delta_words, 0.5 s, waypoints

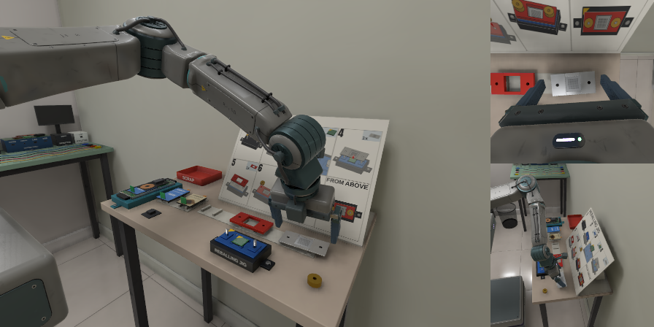R 129 273 446, 21 91 36, 86 0 -51, 110. Base. Camera 1118, 0 28 96, 100 0 0

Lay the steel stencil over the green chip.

R down 21 near 1 tipaway 0 B500500500
